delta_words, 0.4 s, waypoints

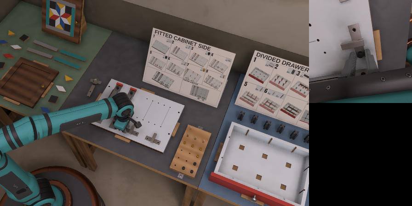R -149 1389 701, -1 100 0, -40 0 -91, 22. Camera 1425, -1 85 52, 100 1 0

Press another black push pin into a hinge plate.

R right 25 up 21 near 18 tipaway 0
